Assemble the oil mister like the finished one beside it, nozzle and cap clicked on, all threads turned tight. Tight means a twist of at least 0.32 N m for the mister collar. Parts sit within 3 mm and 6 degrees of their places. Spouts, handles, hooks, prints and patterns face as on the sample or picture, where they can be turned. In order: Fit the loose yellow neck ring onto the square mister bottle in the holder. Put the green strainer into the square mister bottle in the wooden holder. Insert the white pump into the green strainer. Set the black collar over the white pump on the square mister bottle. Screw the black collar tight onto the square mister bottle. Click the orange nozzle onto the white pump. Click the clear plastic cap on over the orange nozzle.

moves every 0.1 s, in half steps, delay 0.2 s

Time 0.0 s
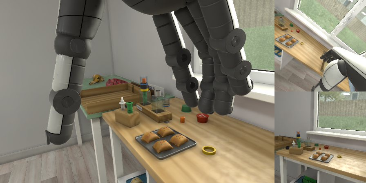C514 R501517301500600500590500544136t521485675i530648677m506649678r482650673l460647646e376431305

hold
Ri499500500m500498500
Ri497500500m500473498r500485502l500497502
Ri494500500m501437479r501441491l502469509
Ri493500499m502424446r502417458l509424494
Rm503447440r503432425l510415454
Rm502479459r502471436l506448436
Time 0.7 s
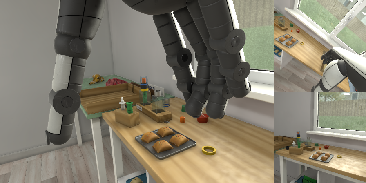C514 R501517301500600500590500544126t521485675i527648677m506615673r482624674l461637651e376431305

Rr501495468l501487452
R500500500m500499491r501500492l500501483
Rm500500493r501500497l501500495
Rl501500497 B503502500
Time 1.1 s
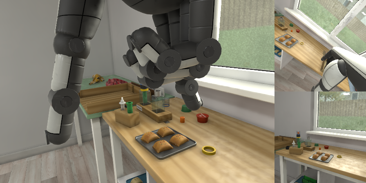C514 R501517301500600500590500543097t521484675i522643678m509562613r485557599l470553598e375431305

Rr500500499l501500497 B510506500
Rl501501498 B519512500
Rl501501498 B529518500
Rl500501499 B537524500
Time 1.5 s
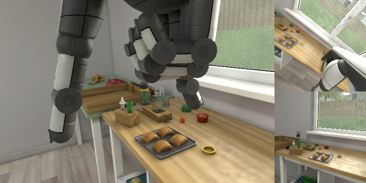C514 R501517302500600500590500544097t521484675i522643678m509562605r486557594l470554587e377431306

Rl500501499 B544528500
B550531500
B553533500
B555535500
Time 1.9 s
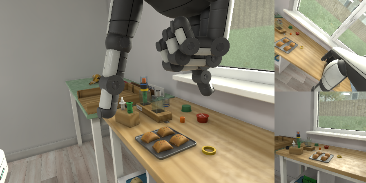C514 R511517318500600500590500544097t521484675i522643678m509562605r486557594l470555585e386431322

B554534500
B552533500
B549531500
B544528500
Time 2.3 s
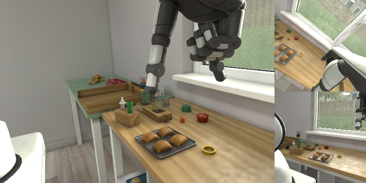C514 R527517342500600500590500544097t521484675i522643678m509562605r486557594l470556585e402431346

B538524500
B530519500
B521513500
B512507500
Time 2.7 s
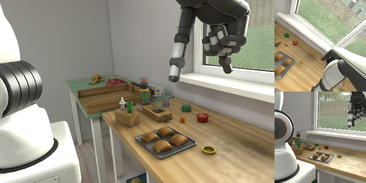C514 R540517363500600500590501544097t521484675i522643678m509562605r486557594l470556585e414431366

hold
hold
hold
hold
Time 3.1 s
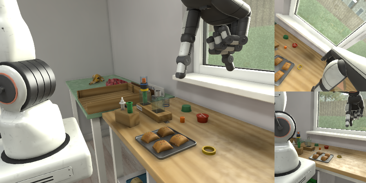C514 R543517369499600500590501544097t521484675i522643678m509562605r486557594l470556585e418431372

hold
R500502500
R500514500e500514500
R498530499e500532500
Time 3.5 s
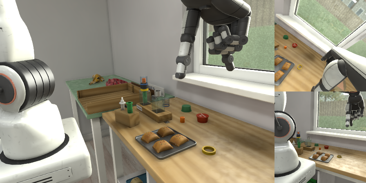C514 R543517368500600500590500544097t521484675i522643678m509562605r486557594l470556585e418431372

R498544499e500542500
R500550500e502542501
R500548500e502542501
R500540500e500540500
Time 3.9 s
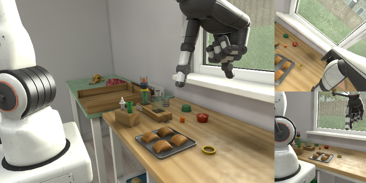C514 R543524368500600500590500544097t521484675i522643678m509562605r486557594l470556585e418437372

R498538499e498540499
R497540501e498540499
R499534502e497540501
R500520500e497534501
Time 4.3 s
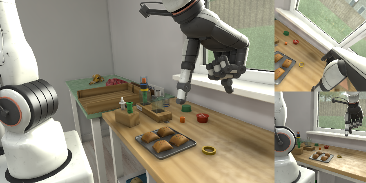C514 R543534368500600500590500544097t521484675i522643678m509562605r486557594l470556585e419446372

hold
hold
hold
hold
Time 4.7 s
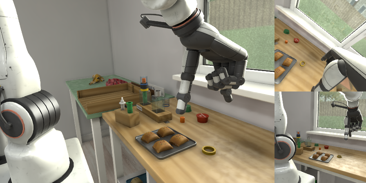C514 R543539368500600500590500544097t521484675i522643678m509562605r486557594l470556585e418453372

hold
R504516510500496500500t500505501i500496500
R510536524500494500500t500511501i500491500
R517560537500490500500t500514501i500492499
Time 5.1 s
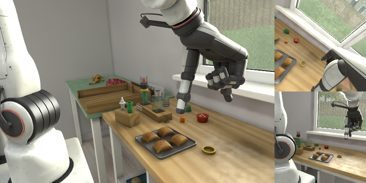C514 R543539368500600500590500544097t521484675i522643678m509562605r486557594l470556585e418452372

R521576548500486500500t500513500i500494498
R525586554501484498500t500512500i500493499
R526590557501484498500t500513500i500488500
R525590554501484498500t500513500i500487500
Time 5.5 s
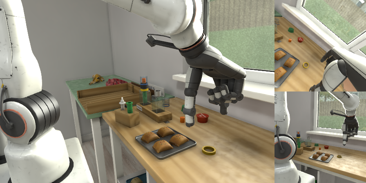C514 R547551376499600500586501550076t522500677i522632678m509562605r486557594l470556585e426452370

R523590553501484498500t500512500i500487499
R521588548502488496500t500509498i499487490
R517584542503490497500t500509493i500490488
R510564528t500509486
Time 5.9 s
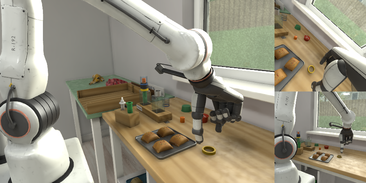C514 R553573389499600499579502562049t522517676i522614677m509562605r486557594l470556585e442453369

R506544516502498496500t501506497i500499502
R501520507t501509505i501489499m500500497r500501497l500500497
R499504502501500498500t502507497i502488490m500500501r499500500l500499500
Rt501505484i501496488m500500501r500500501l500500501
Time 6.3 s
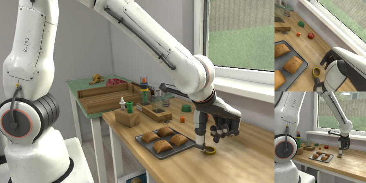C514 R555586395499600500576501565035t522528669i522606669m509562605r486557594l470556585e454456369

Rt499494492i499508499
Rt497492498i498510505
hold
hold
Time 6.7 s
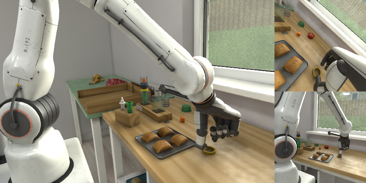C514 R555586395500600500576500565030t523531661i522602661m509562605r486557594l470556585e455456369

Rt499500500
hold
R498498499t501500500
Rt501500500
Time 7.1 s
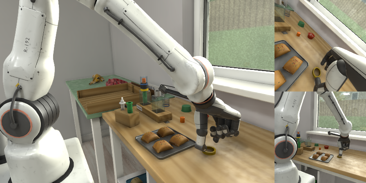C514 R555586395500600500576500565035t521528662i522605663m509562605r486557594l470556585e454456369

R498498499
hold
R498498499
hold
R498500499
R501504498
R501508498
R498510499
R498510499
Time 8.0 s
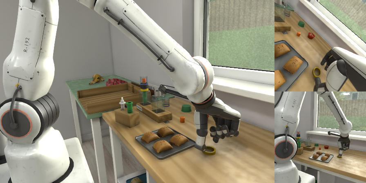C514 R555586394500600500576500565034t522528662i522605663m509562605r486557594l470556585e455456369

R498508499
R500508500
R498508499
R498508499
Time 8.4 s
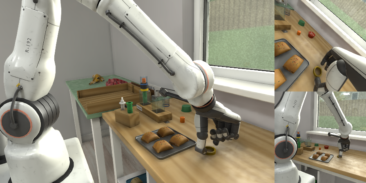C514 R555589394500600500576500565034t522528662i522605663m509562605r486557594l470556585e456457369

R498508499
R498508499
R498508499
R498498499
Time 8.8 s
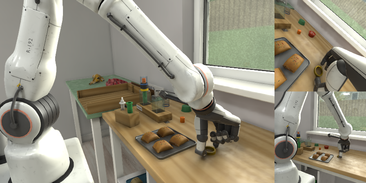C514 R556591394500600500576500565034t522528662i522605663m509562605r486557594l470556585e458457369

hold
Ri500499500
hold
hold
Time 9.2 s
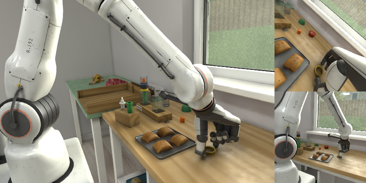C514 R555591394500600500576500565035t522528662i522606663m509562605r486557594l470556585e458457369

hold
R500500500t502505493i502496493
R500504500i502495493
R499510502i501496495
R499512502t500502498i500496499
R500510500t500502499i500495500
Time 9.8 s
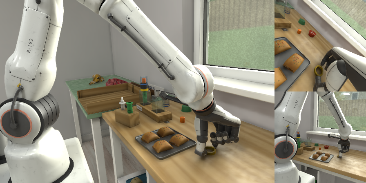C514 R556591394500600500576500565028t523532656i523601657m509562605r486557594l470556585e458457369

Rt500502500i500495500
Rt500502500i500495500
Rt500503500i500499500l501500499
Rt501505499i500498499m500500498r500500497l501500498
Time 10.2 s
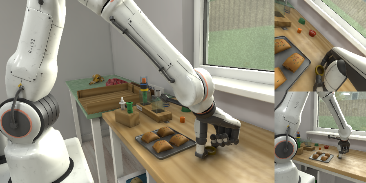C514 R556593395500600500576500565024t523534655i524596656m509562605r486557594l470556585e460458369

Rt501507498i501496498m500499495r500500496l501500496
R496500498t501507498r500500496
R496482498i501495499m500500495r500500496l501501496
R497456501t501505499m500500495r500500496l501501496
